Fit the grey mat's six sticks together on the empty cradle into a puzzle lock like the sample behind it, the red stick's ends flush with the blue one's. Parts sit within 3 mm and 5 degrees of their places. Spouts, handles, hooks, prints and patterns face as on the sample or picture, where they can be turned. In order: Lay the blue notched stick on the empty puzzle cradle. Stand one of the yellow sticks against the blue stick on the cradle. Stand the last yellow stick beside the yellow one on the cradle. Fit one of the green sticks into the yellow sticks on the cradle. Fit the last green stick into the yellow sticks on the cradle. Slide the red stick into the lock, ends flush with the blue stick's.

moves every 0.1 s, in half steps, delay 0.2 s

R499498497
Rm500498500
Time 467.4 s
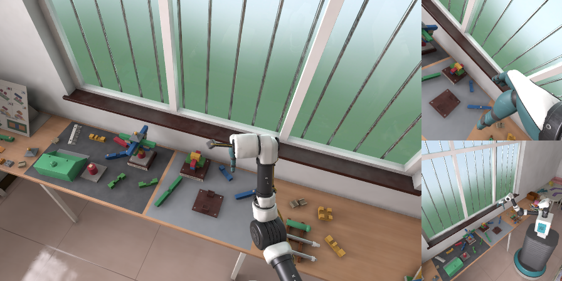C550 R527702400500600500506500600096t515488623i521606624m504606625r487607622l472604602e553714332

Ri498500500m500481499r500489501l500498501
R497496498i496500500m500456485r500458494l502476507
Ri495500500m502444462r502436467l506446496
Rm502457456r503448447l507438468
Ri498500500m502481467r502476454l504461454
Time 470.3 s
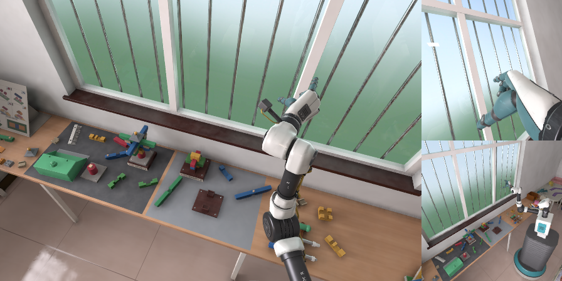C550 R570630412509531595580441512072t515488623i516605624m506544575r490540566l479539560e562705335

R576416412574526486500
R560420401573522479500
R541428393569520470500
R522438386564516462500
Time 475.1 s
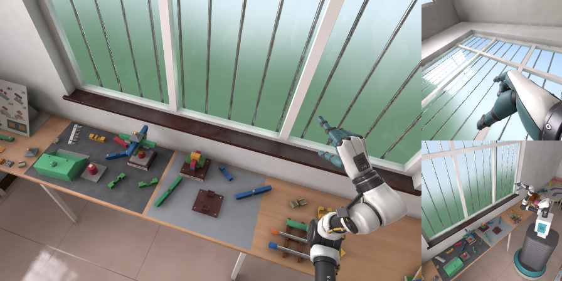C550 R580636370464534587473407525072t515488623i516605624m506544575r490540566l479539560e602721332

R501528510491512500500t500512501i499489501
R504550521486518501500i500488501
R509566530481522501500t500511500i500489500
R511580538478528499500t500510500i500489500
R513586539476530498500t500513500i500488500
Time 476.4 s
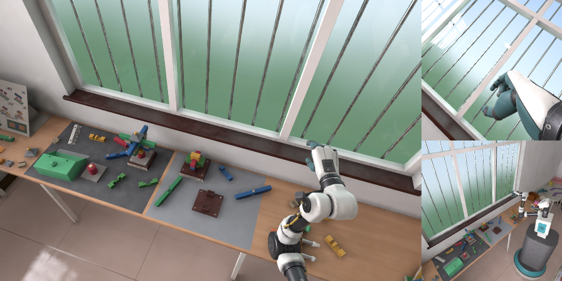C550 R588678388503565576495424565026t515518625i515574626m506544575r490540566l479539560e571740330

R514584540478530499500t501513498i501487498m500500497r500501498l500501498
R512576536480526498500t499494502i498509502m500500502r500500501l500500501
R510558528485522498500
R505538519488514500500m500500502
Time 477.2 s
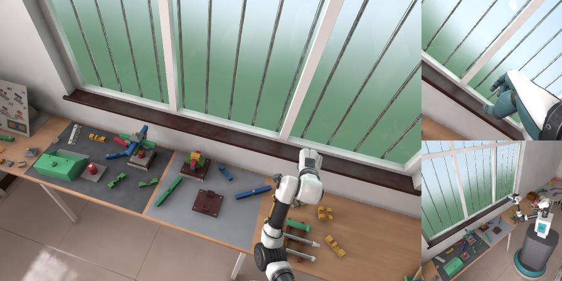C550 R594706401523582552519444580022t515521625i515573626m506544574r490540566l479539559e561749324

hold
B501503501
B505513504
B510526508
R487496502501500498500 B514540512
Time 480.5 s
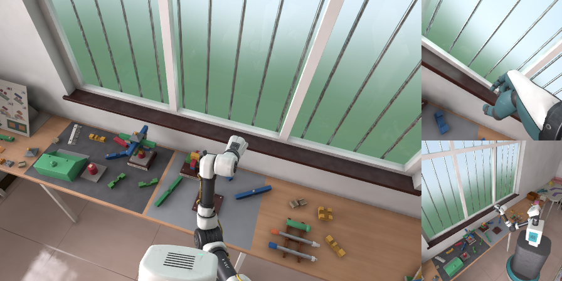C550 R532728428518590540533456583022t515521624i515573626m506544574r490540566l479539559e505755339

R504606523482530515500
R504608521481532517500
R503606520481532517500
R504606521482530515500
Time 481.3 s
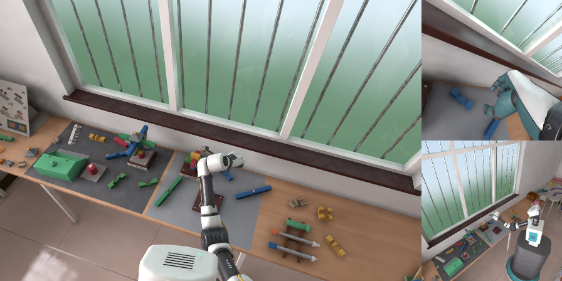C550 R534772436508599510572487568022t515521624i515573626m506544574r490540566l479539559e512757340

R501546507492514507500
R499520502
hold
hold
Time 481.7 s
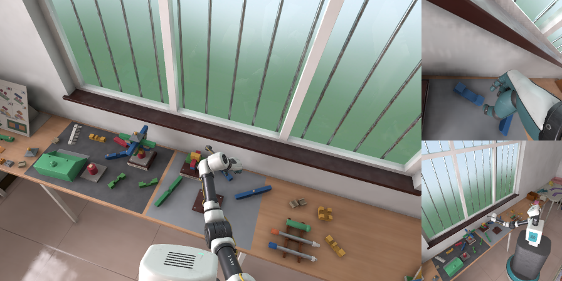C550 R535787439501600501582498558022t515521624i515573626m506544574r490540566l479539559e514753344

hold
hold
R497514501
R499532502502502501500
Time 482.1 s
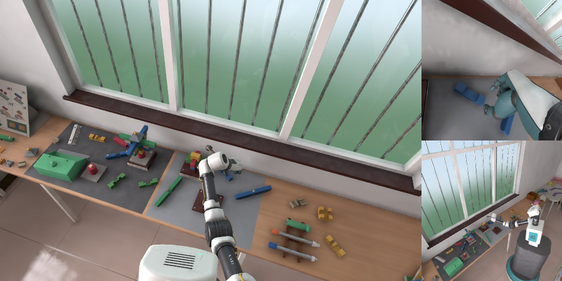C550 R535789439500600500583500556022t515521624i515573626m506544574r490540566l479539559e515752345

R499546502
R498548499
R497540498500500500500
R497530496
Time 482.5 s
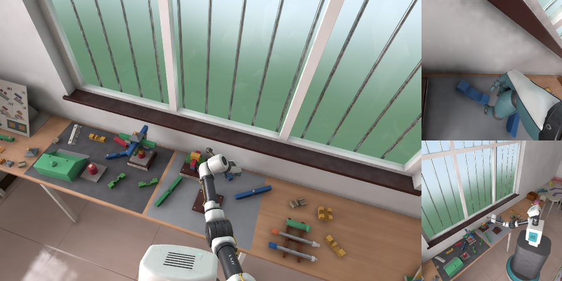C550 R535794439500600500583500555022t515521624i515573626m506544574r490540566l479539559e515752345

R499512497
R499502497
hold
hold
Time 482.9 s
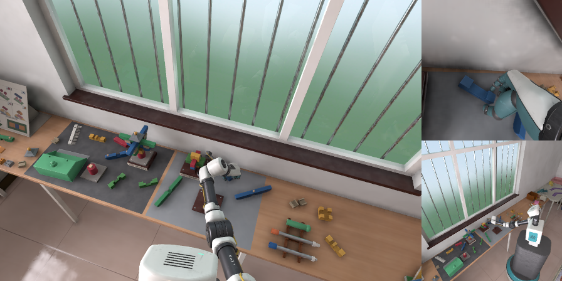C550 R535801439500600500583500555022t515521624i515573626m506544574r490540566l479539559e515752344

hold
hold
R500494500
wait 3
Rt500505500i500494500
hold
Ri500494500
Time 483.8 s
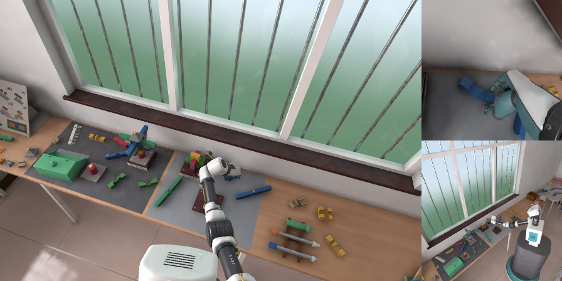C550 R535801440500600500583500555022t515521624i515573626m506544574r490540566l479539559e516752345

Rt500504500i500493499
Rt500503500i500493500
Rt500504500
Rt500499500i500499500
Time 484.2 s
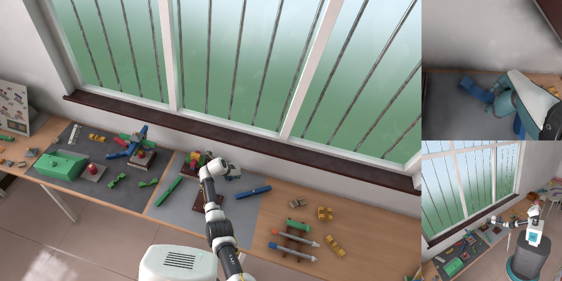C550 R535801440500600500583500555015t515526624i515567626m506544574r490540566l479539559e516752345

Rt500505499i501495498m500500499
Rt501510498i502491497m500500497r500500497l500500498
Rt501514496i502488496l501500497
Rm500500497r500500497
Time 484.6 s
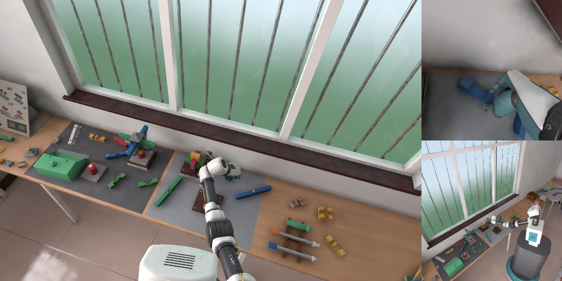C550 R535801440500600500583500555012t515527624i515563626m506544574r490540566l479539559e516752345

Rt501513496i502487496m500500497r500500497l501501498
Rt501513497m500500497r500500497l501500498
Rm500500497l500500498
Rm500500497r500500497l500500498
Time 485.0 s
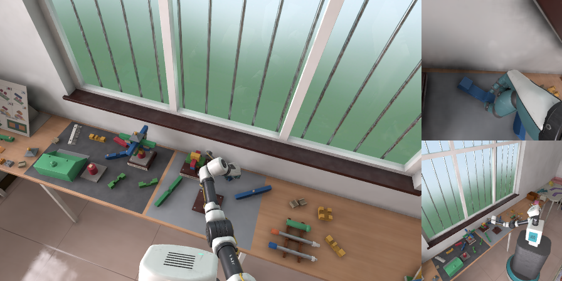C550 R535801440500600500583500555009t515529624i516562625m506544570r490540562l479540556e516752345

hold
R497488496m500500497r500501497l500501498
R497470496
R496456491500492500500m500500497l500501498
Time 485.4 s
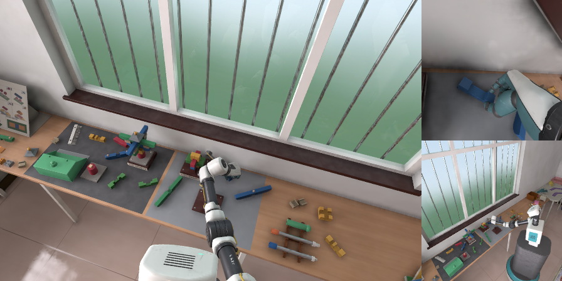C550 R535801440500600500583500555009t515529624i516562625m506544567r490540560l479540554e516752345

R494450483500482500500m500501498r500501499
R490456472500472500500
R487464465500464500500
R487474461500460500500t502513497m500500499r499501499l500501499
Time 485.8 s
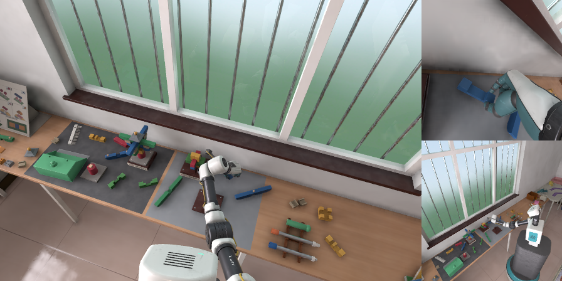C550 R534795438500600500580500560009t515529624i516562625m506544564r490541557l478541552e515755343

R487478461501458498500
R488478464501460498500
R487478465500462500500
R490482469500468500500
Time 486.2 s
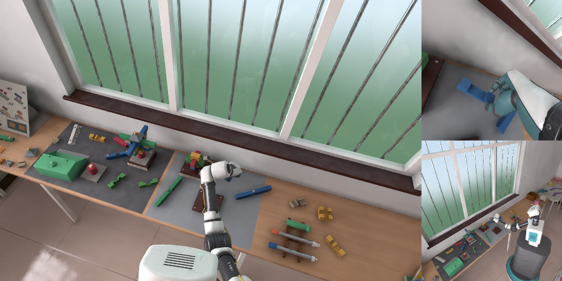C550 R533790432500600500565500576010t515529624i516562625m506545563r490542556l478542551e514764335

R490486476500476500500
R494492485500486500500
hold
R499496497
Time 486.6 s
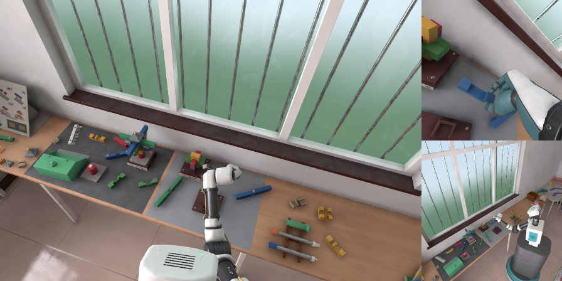C550 R531787426500600501545499589010t516529624i516562625m506545562r490542556l478542551e514769330

hold
hold
R498490499
R498474499e503478499
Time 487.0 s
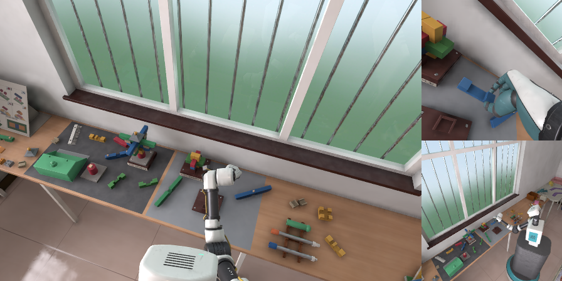C550 R530786425500600501541499591010t516529624i516562625m506545562r490542556l478542551e514769330

R498454499502500501500e503456499
R497438498e504440497
R498440495e504440497
R499448497e504444497
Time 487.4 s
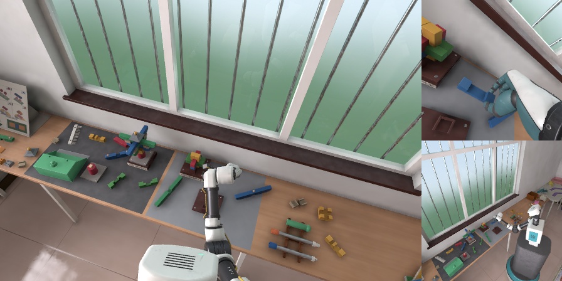C550 R530782426500600501541499591010t516529624i516562625m506545562r490542556l478542551e514765330

R498458499e504446497
R498474499e504454493
hold
hold
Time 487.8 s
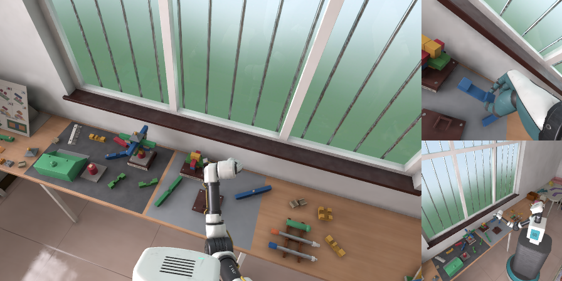C550 R530771425500600501541499591010t516529624i516562625m506545562r490542556l478542551e515754329

hold
R498494499500500500500
hold
hold
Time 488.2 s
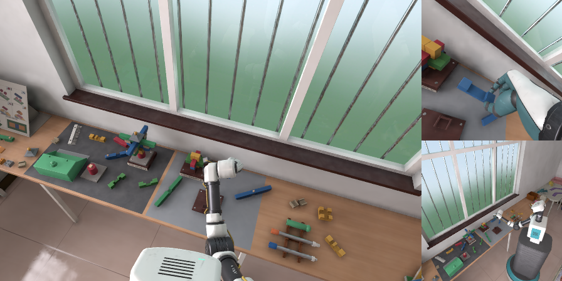C550 R530771425500600501541499591010t516529624i516562625m506545562r490542556l478542551e515751328

R495494497500496500500
R493496496500490500500
R489500491500480500500
R486502488501472498500
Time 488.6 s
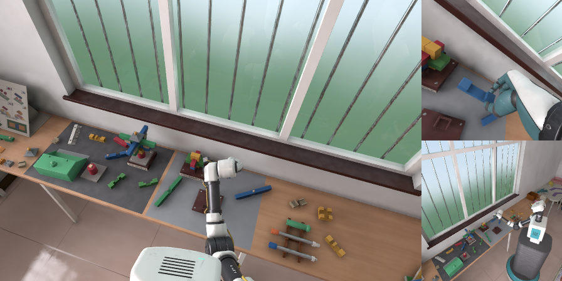C550 R530771425499600501541500591010t516529624i516562625m506545562r490542556l478542551e515751328

R482502488501464498500
R482502488502462501500
R482502488501460503500t503513496i501488496r500501500
R481502485500460500500
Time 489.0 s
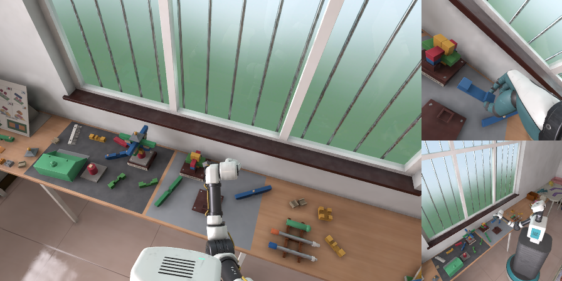C550 R528772424500600501524499597010t516529624i516562625m506545562r490542556l478542551e516753326

R480502487500460500500
R480502487500460500500
R480502487502460501500
R480504487502460501500t500512496
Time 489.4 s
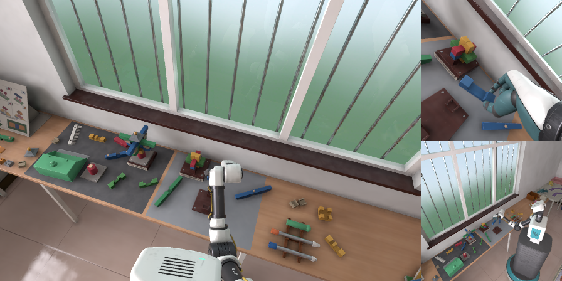C550 R524773421499600501497499600010t518529624i515562625m506545562r490543556l478542551e518755325

R480502487500460500500
R481502485499460502500
R481502485499460502500
R480504487499460502500
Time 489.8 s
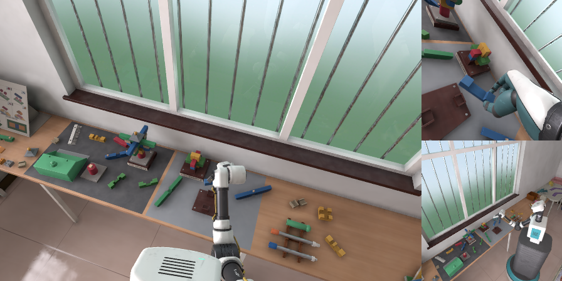C550 R521774419499600501470499595010t517529624i515562625m506545562r490543556l478542551e521756324

R480504487500460500500
R480502487500460500500t499512497
R480502487502460501500
R480502487501460503500
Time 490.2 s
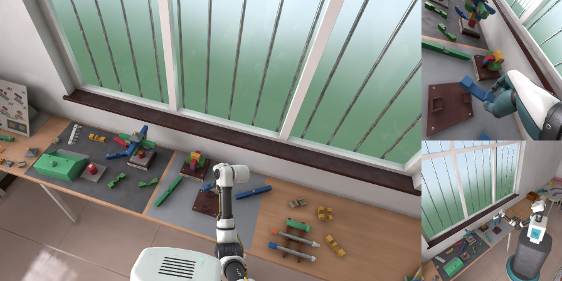C550 R517776417498600500446499584010t517529624i515562625m506545562r490543556l478542551e524756325

R480504487499460502500
R480502487500460500500
R480502487500460500500
R480502487500460500500
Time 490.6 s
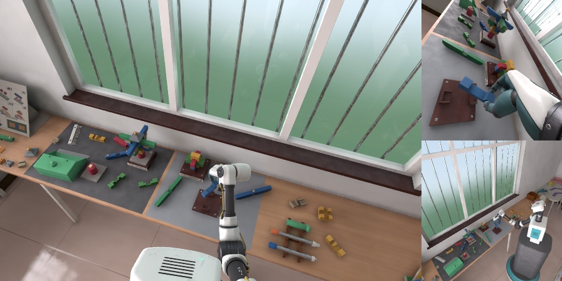C550 R514777415498600500427498568010t516529624i515562625m506545562r490543556l478542551e526755327

R482512488499462502500
R482526488499466502500
R487536490500476500500
R492538493500488500500
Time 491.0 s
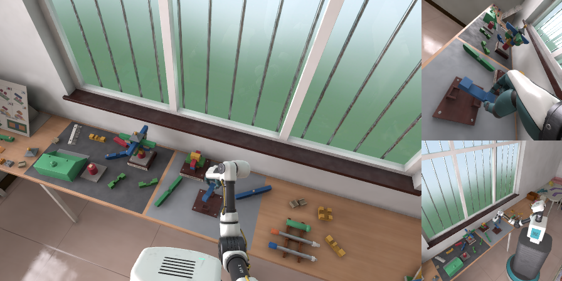C550 R510779412498600499410498543010t516529624i515562625m506545562r490543556l478542551e527752329

R497526496
R499510497
hold
hold
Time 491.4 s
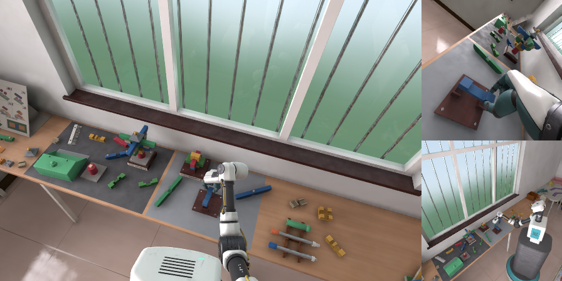C550 R509786411497600499406498533010t516529624i515562625m506545562r490543556l478542551e527752330

R498504499505496498500
R498510499511494497500
R498518499511494497500
R499518497508496498500
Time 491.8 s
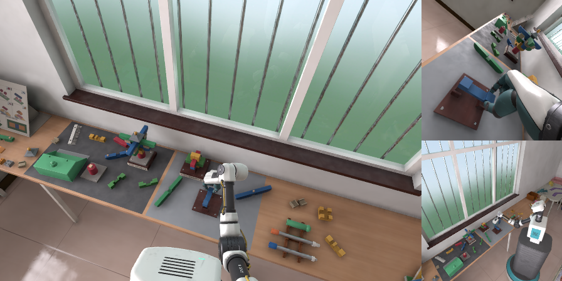C550 R509787411498600500405498532010t516529624i515562625m506545562r490543556l478542551e527752329

R498514495
R498506495500498500500
R497504496495498502500
R500506500489500503500
